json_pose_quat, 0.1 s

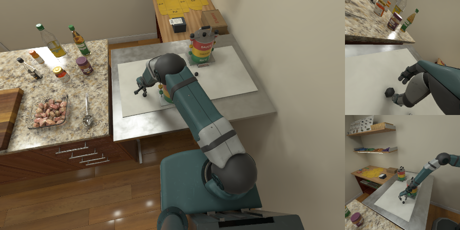R 655 313 78, 0 0 -100, 89 45 0, 37, tips 15 20 124, 24 73 126, 6 73 125. Base. Head -4 62. Camera 4 168 934, 46 -3 -88, -7 -100 0
{"arm": {"position": [0.655, 0.313, 0.078], "rotation": [0.001, 0.526, 0.851, 0.001], "gripper": 0.037, "thumb": [0.015, 0.020, 0.124], "index": [0.024, 0.073, 0.126], "middle": [0.006, 0.073, 0.125]}, "base": [0.000, 0.000, 0.000], "head": [-0.074, 1.086]}

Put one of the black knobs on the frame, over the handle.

{"arm": {"position": [0.655, 0.313, 0.069], "rotation": [0.000, 0.525, 0.851, 0.001]}}
